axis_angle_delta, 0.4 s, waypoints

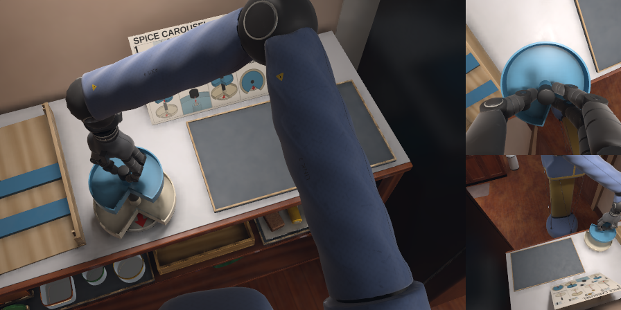R 729 193 221, 0 0 -100, -34 -94 0, 23, tips 0 -21 176, 15 25 178, -15 25 178. Base. Camera 74 -7 1339, 50 -7 -86, -15 -99 0

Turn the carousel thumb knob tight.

position: 0.3 -0.3 0.2; rotation: 0.00 0.00 -1.00 50.6; gripper: 0.9; thumb: 0.0 1.1 -0.4; index: 0.0 -1.0 -0.3; middle: 0.0 -0.8 -0.2
base: 0.0 0.0 0.0
